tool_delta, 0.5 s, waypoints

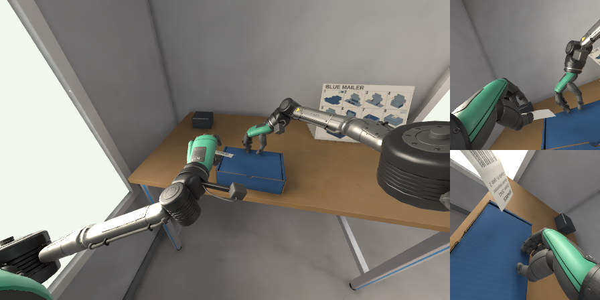R 114 389 504, -1 100 0, -91 -1 42, 26, tips 15 27 124, 21 68 125, 4 69 125, -13 70 121, -28 72 109. L -23 278 368, 25 61 75, 3 77 -63, 11, tips 15 -28 125, 15 -65 125, 7 -43 74, -10 -40 66, -22 -39 60. Base. Camera 480, -1 60 80, 100 2 0

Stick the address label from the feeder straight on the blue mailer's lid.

R500498508501501500511t499492501i500504501m500501502l500501500 L500500502500500500499t500500499i500500500m500500499r500500500l500500500
